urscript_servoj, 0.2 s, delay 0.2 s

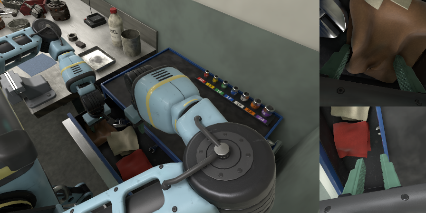R joints 128 28 -115 114 106 -70 -11, 391 -104 231, 0 0 -100, 100 -1 0, 26. L joints 98 30 -123 119 68 -70 4, 321 160 17, 0 15 -99, -100 1 1, 73. Torso joints 496. Base. Camera 188 -381 761, 44 45 -78, 73 -69 1
servoj([2.2273, 0.4904, -2.0049, 1.9972, 1.8431, -1.2258, -0.1900]) # right
rq_move(194) # right
servoj([1.7070, 0.5286, -2.1413, 2.0750, 1.1898, -1.2294, 0.0785]) # left
rq_move(86) # left
set_torso([0.496])
set_base([0.000, 0.000, 0.0000])

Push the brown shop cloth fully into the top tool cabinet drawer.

servoj([2.2280, 0.4895, -2.0043, 1.9965, 1.8436, -1.2265, -0.1897]) # right
servoj([1.7063, 0.5374, -2.1490, 2.0802, 1.1744, -1.2286, 0.0804]) # left
